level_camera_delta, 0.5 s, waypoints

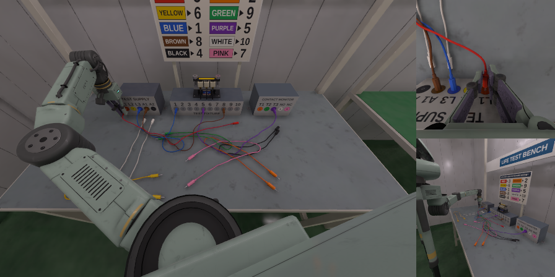R -429 464 535, 0 100 6, -100 0 -1, 11. Base. Head -18 52. Camera 527, 0 79 62, 100 0 0

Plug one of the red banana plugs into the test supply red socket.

R501500514501500500489 B500500500
